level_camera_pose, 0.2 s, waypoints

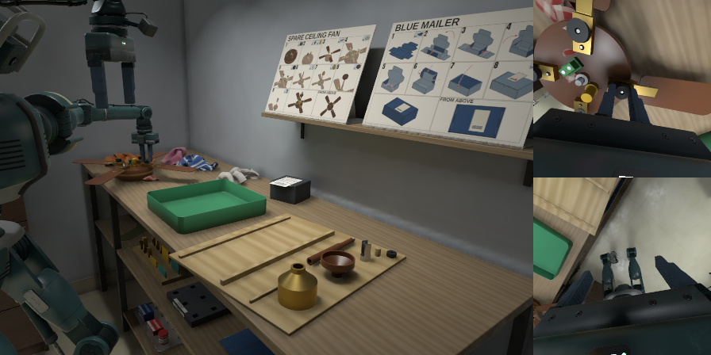R -297 53 771, 0 100 0, -8 0 -100, 110. L -538 380 1685, 1 100 0, 98 -1 -21, 24. Base. Camera 477, 0 26 96, 100 -1 0
R426513443500600500492500400110 L365595671501600500598499479024 B500500500

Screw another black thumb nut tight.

L365595671500600500598500479038
